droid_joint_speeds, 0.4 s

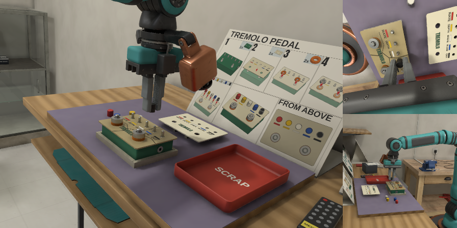R joints -14 1 99 0 80 96, 648 145 112, 0 -1 -100, 99 15 0, 15. Camera 354 -377 312, 52 78 -34, 85 -52 11

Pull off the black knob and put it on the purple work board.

[-0.28, 0.09, 0.02, 0.00, -0.10, 0.28, 1.00]
